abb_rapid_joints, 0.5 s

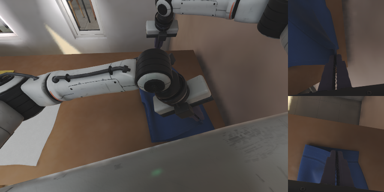R joints 95 28 -108 67 83 -64 53, 671 -225 264, 36 -6 -93, -18 -98 0, 4. L joints 71 -1 -81 107 72 -67 95, 250 -226 311, -14 -59 -79, -13 -78 61, 4. Torso joints 378. Base. Head -14 57. Camera 138 -17 678, 52 -13 -84, -25 -97 0
T_ROB_R: MoveAbsJ [94.8,28.0,-107.6,66.7,83.1,-63.9,53.1], vmax, fine, tool0;
T_ROB_R: g_MoveTo 4.1;
T_ROB_L: MoveAbsJ [71.0,-1.3,-81.2,107.5,72.4,-66.7,95.3], vmax, fine, tool0;
T_ROB_L: g_MoveTo 4.3;
Set_torso [378.2];
Set_base [0.0,0.0,0.0];
Set_head [-14.3,57.2];

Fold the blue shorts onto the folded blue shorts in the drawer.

T_ROB_R: MoveAbsJ [93.3,29.3,-108.1,66.9,81.7,-62.7,54.5], vmax, fine, tool0;
T_ROB_R: g_MoveTo 1.6;
T_ROB_L: MoveAbsJ [68.0,-5.0,-84.8,103.2,67.8,-63.6,95.1], vmax, fine, tool0;
T_ROB_L: g_MoveTo 0.0;
